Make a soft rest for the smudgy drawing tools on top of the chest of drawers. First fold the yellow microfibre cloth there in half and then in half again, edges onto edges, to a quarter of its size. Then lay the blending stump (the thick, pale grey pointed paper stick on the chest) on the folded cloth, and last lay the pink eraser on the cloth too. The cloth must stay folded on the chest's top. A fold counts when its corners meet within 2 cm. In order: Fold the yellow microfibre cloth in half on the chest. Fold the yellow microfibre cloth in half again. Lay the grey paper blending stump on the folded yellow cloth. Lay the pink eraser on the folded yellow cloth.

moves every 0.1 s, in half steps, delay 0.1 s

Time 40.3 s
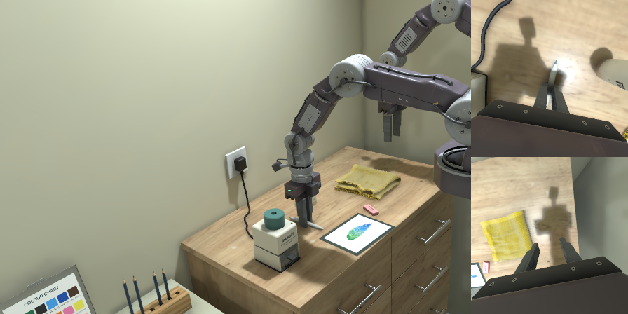C523 R618662632500600501570500571051e649551595 L531691557500600500572500569012e563573530

L527418506
L554426513
L580454522
L599484531
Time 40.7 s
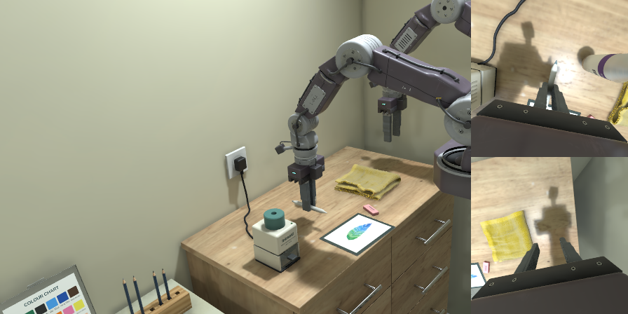C523 R618662632500600501570500571051e649551595 L538676559499600500572500569012e571560530

L604498542499498498500
L599500551
L587494564
L574488579
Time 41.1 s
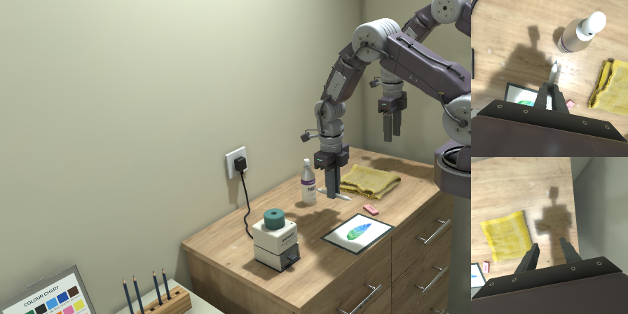C523 R618662632500600501570500571051e649551595 L558675569500600499571501570012e583557538

L567490588502498499500
L566494591
L568496590
L569500588
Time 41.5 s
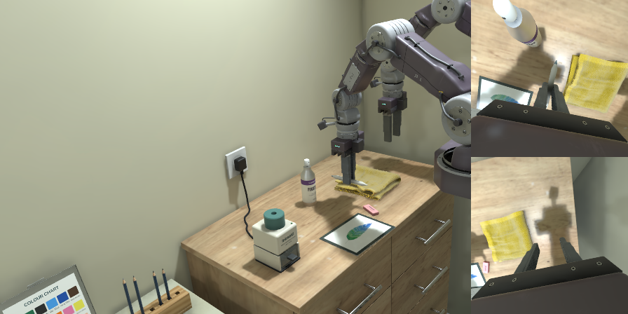C523 R618662632500600501570500571051e649551595 L573673587500600499571501571012e593562546

L570506585
L567514582
L548538560
L531560535
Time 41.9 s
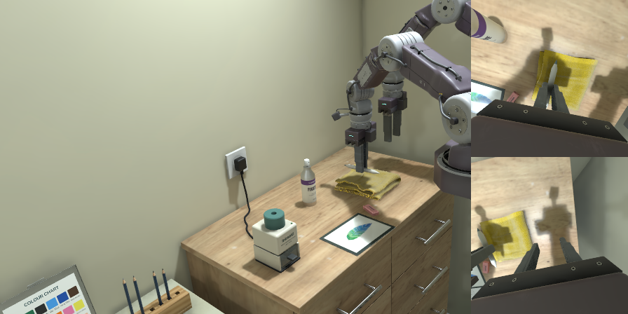C523 R618662632500600501570500571051e649551595 L587676605500600499571501571012e601575554

L514558516
R498498496 L505544507
L503524501
hold
